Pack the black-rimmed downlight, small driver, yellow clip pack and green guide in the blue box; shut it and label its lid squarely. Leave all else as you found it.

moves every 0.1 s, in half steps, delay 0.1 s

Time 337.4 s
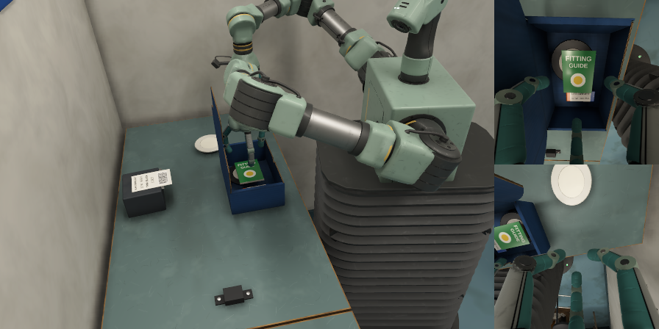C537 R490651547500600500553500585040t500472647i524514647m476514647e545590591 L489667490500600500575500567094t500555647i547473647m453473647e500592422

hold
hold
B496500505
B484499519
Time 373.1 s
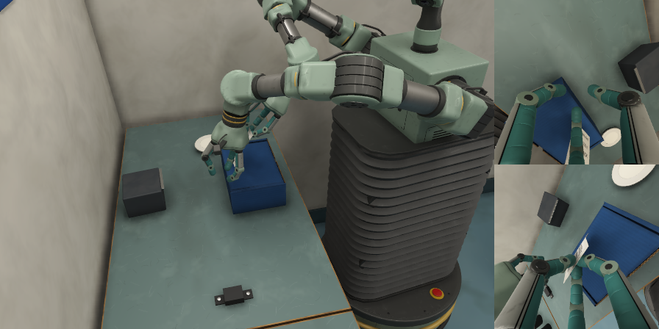C537 R494650490434574488573567513000t500490646i506504646m493504645e519574558 L475661458475597495405474483039t500528647i524486647m476486647e548585426

hold
hold
hold
hold
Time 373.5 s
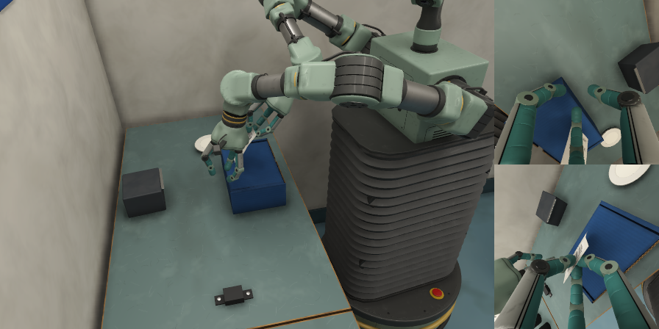C537 R495650490434574488573567513000t500490646i506504646m493504645e519574557 L474661458475597495405474483039t500528647i524486647m476486647e548585426

R502514500498500504500
R502532500499500508500 L502498504
R506548501499500510500 L503502514
R512552503499500508500 L505506530
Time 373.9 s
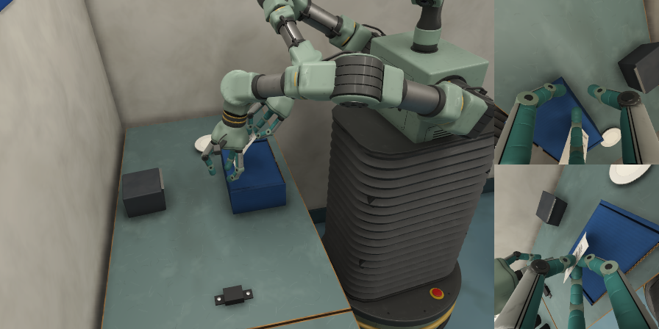C537 R495653490432573488572569513000t500490646i506504646m493504645e518575556 L475661458475597495405474483039t500528647i524486647m476486647e548585426

R521552504 L507512552
R527550505 L509518571
R529548507 L511522587
R529546507 L512526595
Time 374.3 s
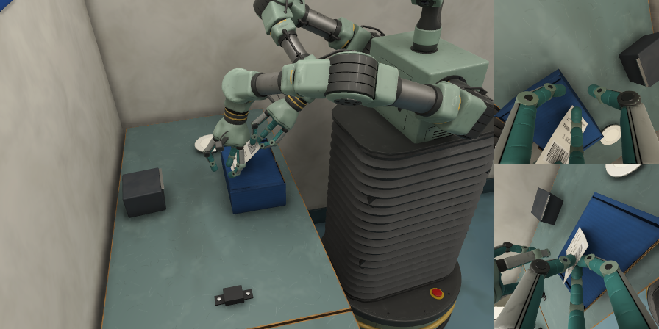C537 R498663490430571488570571512000t500490646i506504646m493504645e515581550 L475664468475597495405474483039t500528647i524486647m476486647e545586432

R525544506 L512526593
R520540502 L511528585
R514536501 L509530565
R510530501 L509532545
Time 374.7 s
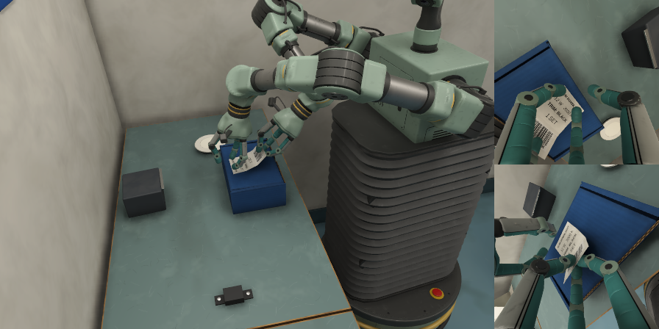C537 R501669491430571488570571512000t500490646i506504646m493504645e514584546 L477668482475597495405474483039t500528647i524486647m476486647e543588440

R508520501 L507528525
L508522515
L511514507e497506508
Re502498498 L517506504
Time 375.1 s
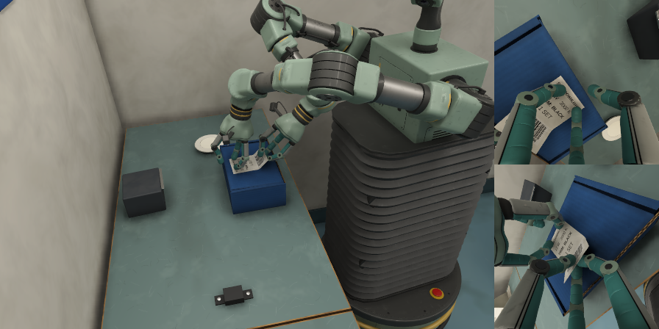C537 R502673491430571487570571512001t500490646i506504646m493504645e513588544 L477673486475597495405474483039t500528647i524486647m476486647e541591444

L529502505m499499500
L539502506
L543502506i501498500
Ri496498498 L539504504m498497500
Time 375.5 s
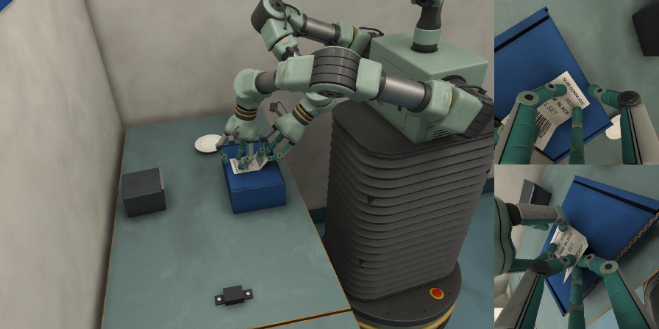C537 R502673491431571488570571512001t500490646i506504646m493504645e513587544 L481674487474597495405474483038t500528647i523488646m477488646e541589444

L526504503i501497501
R502496500 Lm498496501
Li502496501
Rm503498499 Li502495502m498496502
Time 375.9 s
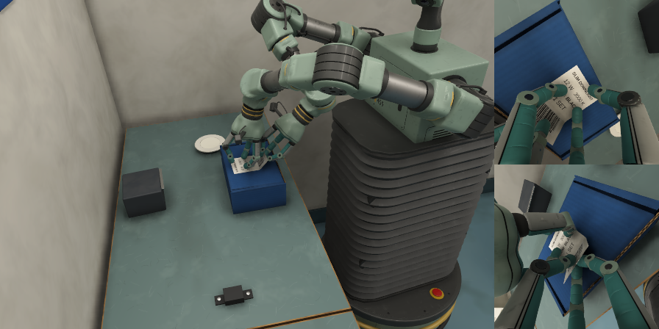C537 R502673491431571488570571512001t500490646i506504646m493504645e513587544 L485674488474597495405474483038t500528647i523489646m477488645e542587443

Ri497498498 Li502494502
Lm497495502
Li502494502
Li503494502
Rt500502499i498498499m502499499 L504506500i503493502m497495502
Lm496495502
Ri498499499 Lm496495502
Rm501499499 Lm496495502
Li504493502
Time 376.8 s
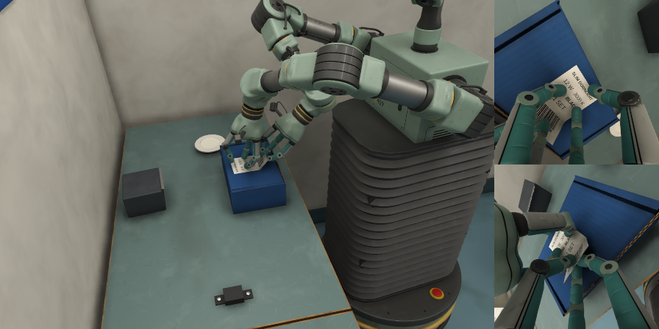C537 R502673491431571488570571512001t500490646i506504646m493504646e513587544 L485674488474597495405474483039t500528647i523487646m477487646e542587443

Rt500501500 Lm496494502
Ri499499499 Li504492502
Ri500499500m501500500 Lm495494502
Rt500499500i501500500m499500500 Li505492502
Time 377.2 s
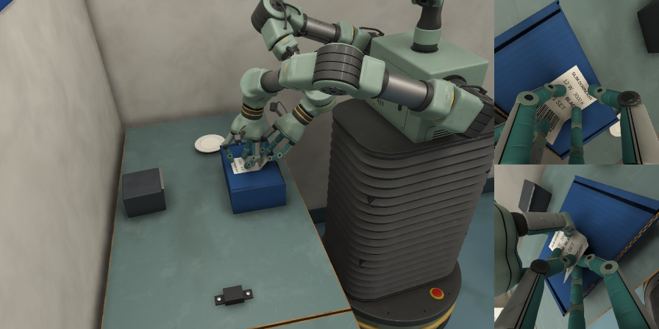C537 R502673491431571488570571512002t500490647i507504646m493505646e513587544 L485674488474597495405474483039t500528647i523486646m476486646e542587443

Rt500498499i502501500m498501500
Rt500496500i503502500m497502500
Rt500495500i505503500m496502500 L506508501
Ri508504500m495502500 Lm495495502
Ri509503501 Li505493502
Ri509503501
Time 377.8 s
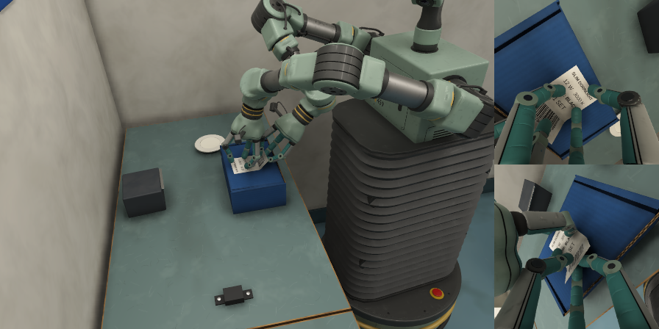C537 R502673491431571487570571513011t500485646i509507645m488507646e513587543 L485674488474597495405474483040t500528647i524486646m476486646e542587443

Ri509502502m498500501
Ri506501502
Ri500500501 Li505494502
Rt500499500i497499500 Li505494502
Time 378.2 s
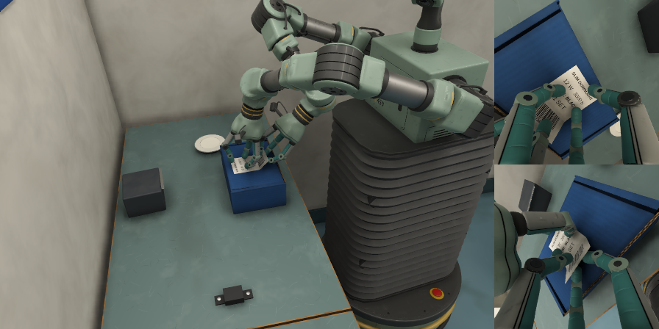C537 R502673491430571488570571512018t500484646i517509647m486508647e513587544 L485674488474597495405474483041t500528647i524485646m476486646e542587443

hold
Rt500499501
hold
Li505495502m495496503
hold
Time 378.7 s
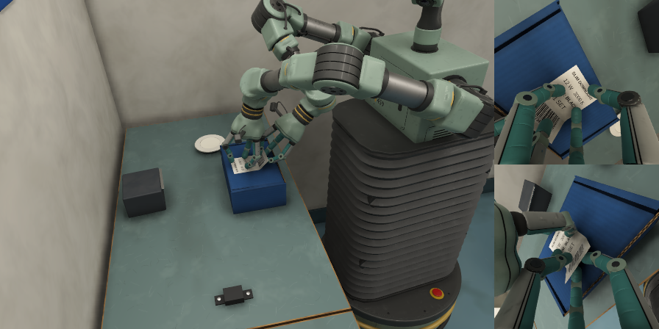C537 R502673491430571488570571512017t500484647i514508647m486508647e513587544 L485674488475597495405474483041t500528647i524485646m476486646e542587443

hold
R500498500
hold
Lm495496502
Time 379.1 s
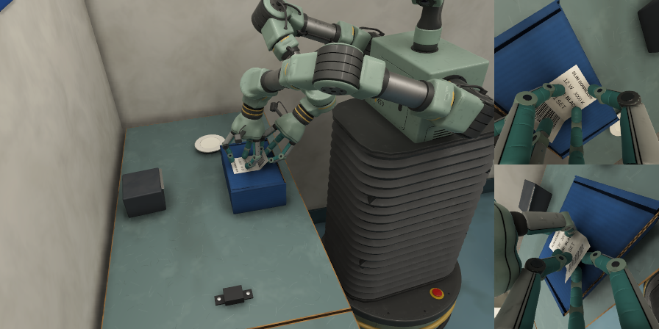C537 R502673491430571488570571512017t500484647i514508647m486508647e513587544 L485673488474597496405474483041t500528647i525485647m476486647e542587443

Rt500500499 Li504496502
hold
Lm494496502
hold
R506498499 Lm494496501
R512496501500500498500 Li503497502
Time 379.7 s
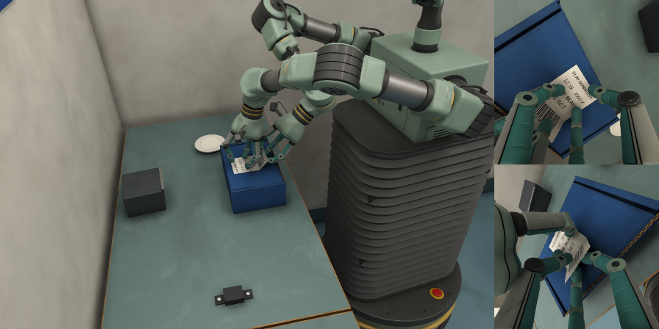C537 R502673491430571488570571512016t500484646i514508647m486508647e513587544 L485673488475597496405474483041t500528647i525485647m476486647e542587443

R522494504501500494500
R533490505501500492500
R541488508503500488500
R545486507502500482500
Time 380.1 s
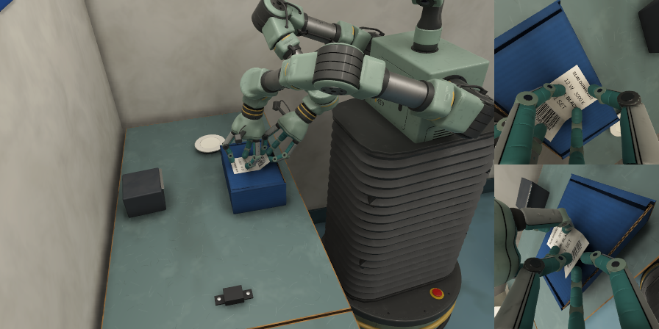C537 R506672492433573488572568513017t500484646i514508647m486508647e514586544 L485674488475597495405474483041t500528647i524486647m475486647e542587443

R539486508504500481500 Lm496496502
R527490505
Lm497496502
R504498500
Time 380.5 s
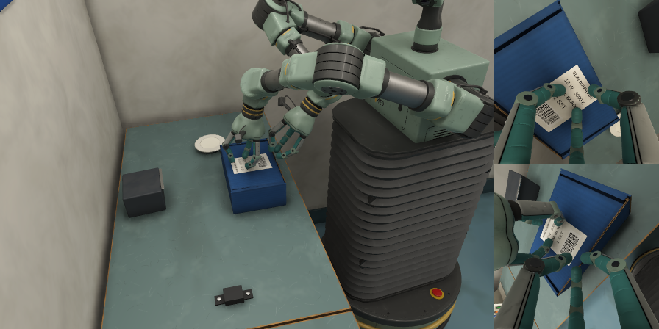C537 R512670493439579489577562514017t500484646i514508647m486508647e514585546 L485674488475597495405474483041t500528647i524486647m475486647e542587443

Li504497501
hold
R500498504 Lm497496501
R492490521500500496500 L506506499
R482482542501500492500 L508502501
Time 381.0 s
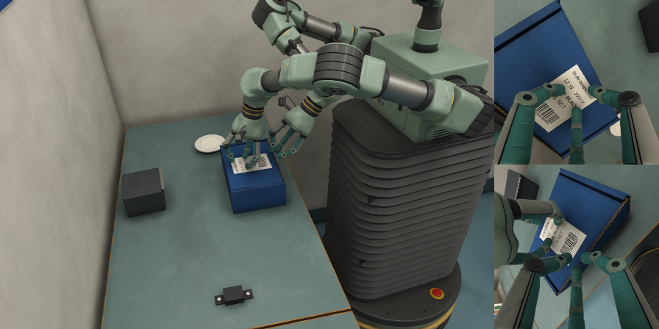C537 R511670493440579489578561514017t500484646i514508647m486508647e514585547 L485674488475597496405474483041t500528647i525486646m475486646e542587443

R467470572502500484500 L508502501i503497502
R457464595504500479500e506488660 L510502501m498495502
R451458610504500478500 L518502502i502497502
R451458610504500478500 L531502505
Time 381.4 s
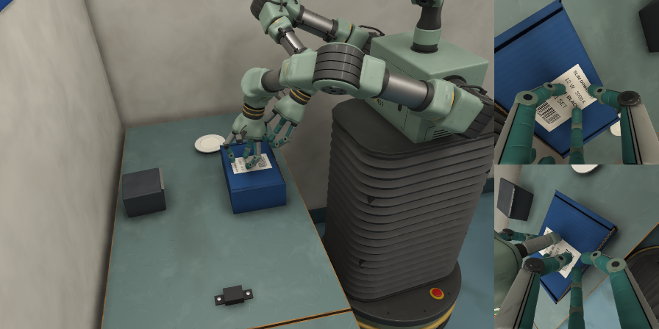C537 R505666507448585491584553515017t500484646i514508647m486508647e514583570 L486673488474597495405474483041t500528647i525487647m475486647e543586443

R459462593502500482500 L543504506i501496501
R469470570503500486500 L549504507m499496501
R482482540 L553504507
R492490517502500496500 L555504506
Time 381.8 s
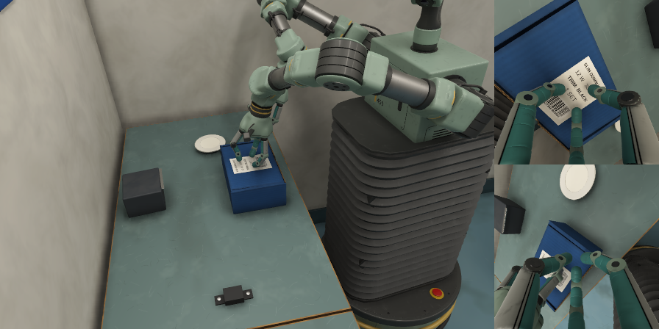C537 R499661520456589491588545516017t500484646i514508647m486508647e519583590 L493674490474597495405474483041t500528647i525486647m475486647e544583442

L551504505i501497500m499496500
L545504503
L530502503i500497500m499497500
hold
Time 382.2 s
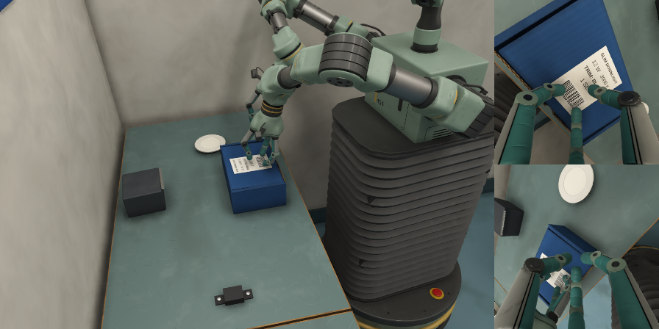C537 R499660521457590492588544516017t500484646i514508647m486508647e519584591 L499674491474597495405474483041t500528647i525486647m475485647e546581441

hold
Lm499498501
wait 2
Rt500491500i508504500m493505500 L504478498t500509500i509493501m490494501
Rt500483500i515509500m485509500 L503456492t500517500i519488500m481488500
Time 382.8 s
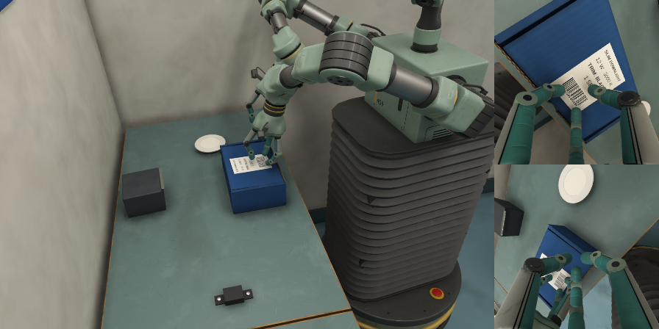C537 R499660521457590492588544516017t500484646i514508647m486508647e519584591 L500674491475597495405474483041t500528647i524485647m476485647e546581441

Rt500477500i521512500m479513500 L505432467t500524500i527485499m473485499
Rt500474500i524514500m476514500 L510424439t500526500i524488499m476487499
Rt500473500i525515500m475514500 L513430408t500520500m485493499
Rt500476500i522513500m478512499 L515442388
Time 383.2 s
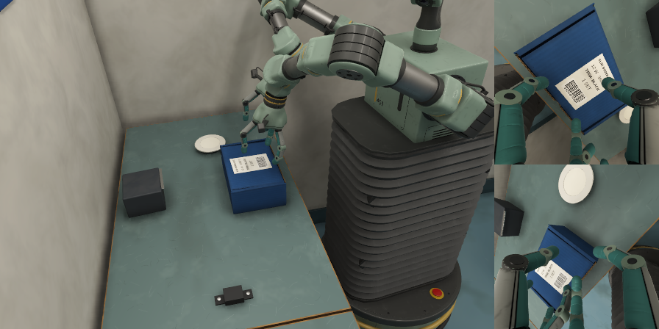C537 R499660521457590492588544516077t500453647i540523647m460523647e519584591 L501663483474597495405474483104t500559647i552469647m447469647e552574434

L516454378
L514458382i501500500
L514466400
Rm499501500 L512474424e539490450
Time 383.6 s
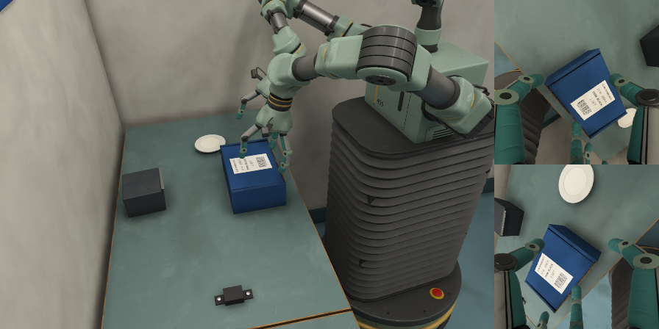C537 R499660521457590492588544516109t500437647i554531647m446531646e519584591 L503656466474597496405474483110t500563647i555468646m446469646e559572421

L509484455
hold
hold
hold
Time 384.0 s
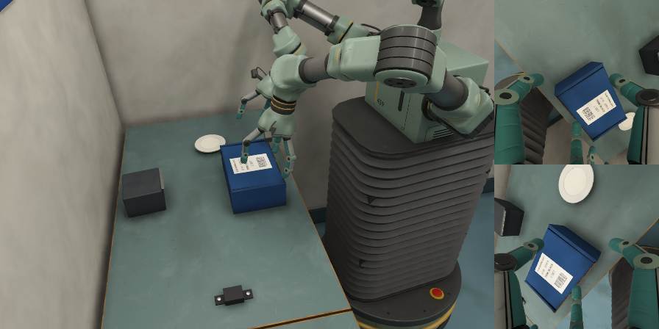C537 R499660521457590492588544516110t500437647i554531647m445531646e519584591 L504654458475597496405474483110t500563647i555468646m446469646e565570415

hold
hold
hold
hold
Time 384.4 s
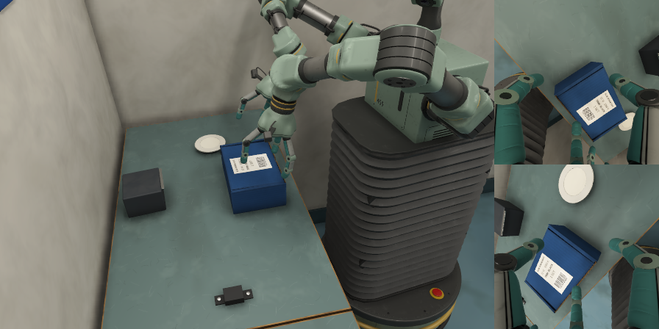C537 R499660521457590492588544516110t500437647i554531647m445531646e519584591 L504654458475597495405474483110t500563647i555468646m446469646e565570415

hold
hold
hold
hold
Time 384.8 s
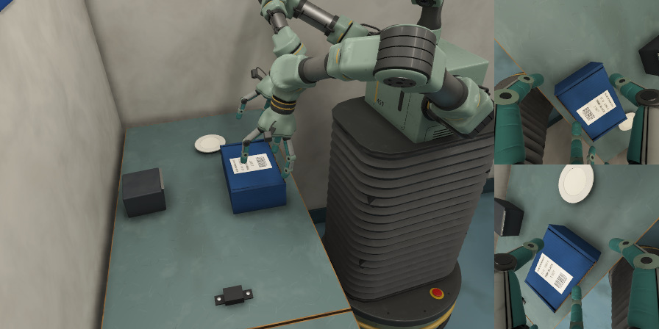C537 R499660521457590492588544516110t500437647i554531647m445531646e519584591 L504654459475597495405474483110t500563647i555468646m446469646e565570415

done
